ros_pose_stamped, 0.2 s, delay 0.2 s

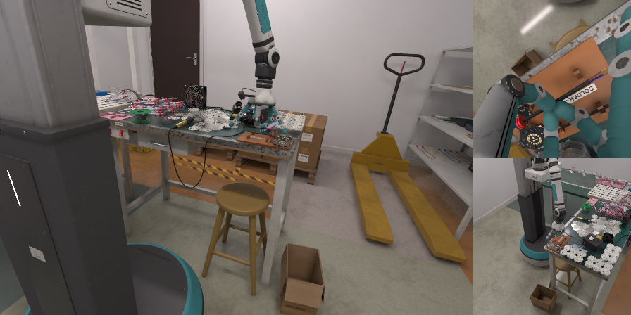R 457 -339 806, -14 -3 -99, 99 1 -14, 2, tips 0 -8 132, 104 -34 137, 6 6 133, -6 7 133, -102 -33 138. Base. Camera -391 -547 1047, 87 30 -39, 35 -93 6
pose: {position: {x: 0.4571, y: -0.3394, z: 0.8064}, orientation: {x: -0.702, y: -0.709, z: 0.060, w: 0.040}}
gripper: {position: 0.0016}
thumb: {thumb_x: 0.0000, thumb_y: -0.0081, thumb_z: 0.1321}
index: {index_x: 0.1038, index_y: -0.0340, index_z: 0.1370}
middle: {middle_x: 0.0062, middle_y: 0.0065, middle_z: 0.1335}
ring: {ring_x: -0.0064, ring_y: 0.0068, ring_z: 0.1330}
little: {little_x: -0.1017, little_y: -0.0327, little_z: 0.1384}
base: {forward: 0.0000, left: 0.0000, turn_left: 0.000}

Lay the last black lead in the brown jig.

pose: {position: {x: 0.4571, y: -0.3380, z: 0.8029}, orientation: {x: -0.701, y: -0.708, z: 0.063, w: 0.050}}
gripper: {position: 0.0000}
thumb: {thumb_x: 0.0000, thumb_y: -0.0064, thumb_z: 0.1313}
index: {index_x: 0.1055, index_y: -0.0343, index_z: 0.1351}
middle: {middle_x: 0.0033, middle_y: 0.0047, middle_z: 0.1307}
ring: {ring_x: -0.0041, ring_y: 0.0050, ring_z: 0.1310}
little: {little_x: -0.1009, little_y: -0.0327, little_z: 0.1388}
base: {forward: 0.0000, left: -0.0001, turn_left: 0.000}
